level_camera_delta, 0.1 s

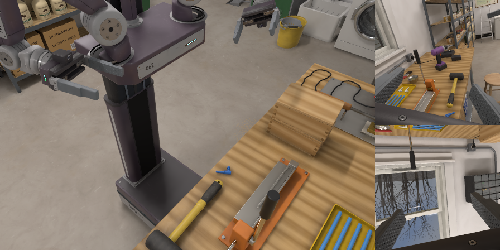R -198 415 550, 94 11 -31, 30 14 94, 110. L 216 444 844, -31 17 -94, -83 43 35, 110. Camera 830, 0 72 70, 100 0 0

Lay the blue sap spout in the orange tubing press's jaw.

R500500500
